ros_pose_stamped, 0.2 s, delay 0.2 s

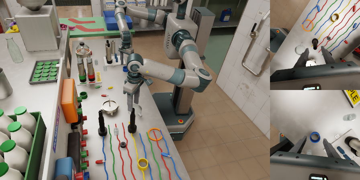R 461 16 57, 0 0 -100, 75 -66 0, 76. L 455 671 211, 0 0 -100, 55 83 0, 56. Base. Camera 531 1359 888, -9 -77 -64, -100 9 4
right_pose: {position: {x: 0.4610, y: 0.0155, z: 0.0574}, orientation: {x: -0.912, y: -0.411, z: -0.001, w: 0.001}}
right_gripper: {position: 0.0755}
left_pose: {position: {x: 0.4553, y: 0.6706, z: 0.2113}, orientation: {x: -0.287, y: -0.958, z: 0.001, w: 0.001}}
left_gripper: {position: 0.0558}
base: {forward: 0.0000, left: 0.0000, turn_left: 0.000}

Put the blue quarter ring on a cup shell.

right_pose: {position: {x: 0.4610, y: 0.0153, z: 0.0446}, orientation: {x: -0.912, y: -0.411, z: -0.001, w: 0.002}}
left_pose: {position: {x: 0.4555, y: 0.6702, z: 0.2112}, orientation: {x: -0.287, y: -0.958, z: 0.001, w: 0.001}}
